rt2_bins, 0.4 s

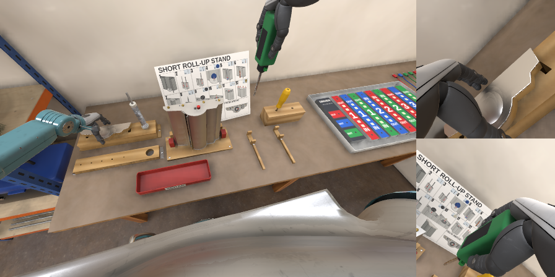R 472 -256 428, 0 0 -100, 100 -4 0, 36, tips 15 20 124, 24 71 125, 6 71 125. L 618 338 67, 1 0 -100, -100 5 -1, 93, tips 15 6 124, 24 -102 126, 6 -102 125. Base. Camera 119 -17 623, 53 -13 -84, -24 -97 0

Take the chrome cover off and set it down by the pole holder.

0 128 128 128 128 128 128 200 128 128 128 128 128 128 128 128 128 128 128 154 128 128 128 24 128 128 128 127 129 128 128 129 128 128 128 128
